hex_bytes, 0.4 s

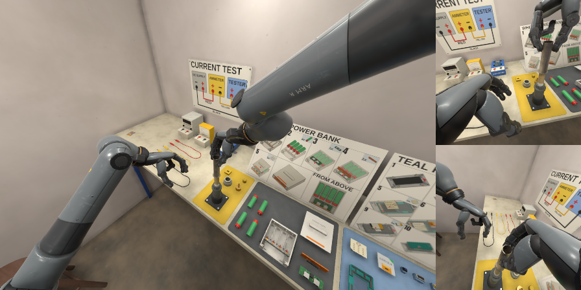R -1 333 353, -33 94 -13, -41 -1 91, 16, tips 17 28 124, 25 62 125, 6 59 125, -13 41 61. L -151 425 356, 41 89 -23, -46 -2 -89, 60, tips 17 -8 124, 27 -85 125, 6 -85 125, -13 -40 66. Base. Head 3 38. Camera 575, 0 61 79, 100 0 0

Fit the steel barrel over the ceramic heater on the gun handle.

76F8039517F78147FDFD7800800800800800800800800800800800800800800800800800800610800800800800800800800800800800800800800800800800800
